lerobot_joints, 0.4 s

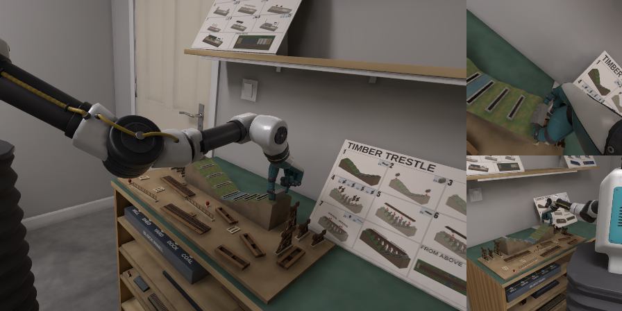R joints 33 49 56 40 -60 -1, 495 -670 117, 0 -1 -100, 91 -41 1, 36, tips 15 12 124, 15 82 126, 7 44 74, -10 40 64, -21 39 59. Torso joints 410. Base. Camera -244 -770 462, 90 30 -32, 35 -93 9
{"j1.pos": 32.5, "j2.pos": 49.3, "j3.pos": 56.4, "j4.pos": 40.1, "j5.pos": -60.4, "j6.pos": -0.8, "grip.pos": 38, "thumb_x.pos": 15.1, "thumb_y.pos": 11.5, "thumb_z.pos": 124.4, "index_x.pos": 14.9, "index_y.pos": 82.2, "index_z.pos": 125.7, "middle_x.pos": 6.5, "middle_y.pos": 43.5, "middle_z.pos": 73.9, "ring_x.pos": -10.0, "ring_y.pos": 40.0, "ring_z.pos": 64.3, "little_x.pos": -21.4, "little_y.pos": 39.1, "little_z.pos": 59.1, "t1.pos": 410.3, "forward.pos": 0.0, "left.pos": 0.0, "turn_left.pos": 0.0}

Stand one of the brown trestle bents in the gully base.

{"j1.pos": 29.7, "j2.pos": 52.9, "j3.pos": 63.5, "j4.pos": 43.0, "j5.pos": -64.3, "j6.pos": 2.4, "grip.pos": 47, "thumb_x.pos": 15.1, "thumb_y.pos": 5.5, "thumb_z.pos": 124.4, "index_x.pos": 14.9, "index_y.pos": 88.2, "index_z.pos": 125.7, "middle_x.pos": 6.5, "middle_y.pos": 43.5, "middle_z.pos": 74.0, "ring_x.pos": -10.0, "ring_y.pos": 40.0, "ring_z.pos": 66.0, "little_x.pos": -20.9, "little_y.pos": 39.2, "little_z.pos": 59.0, "t1.pos": 410.3, "forward.pos": -0.1, "left.pos": -0.1, "turn_left.pos": 0.0}
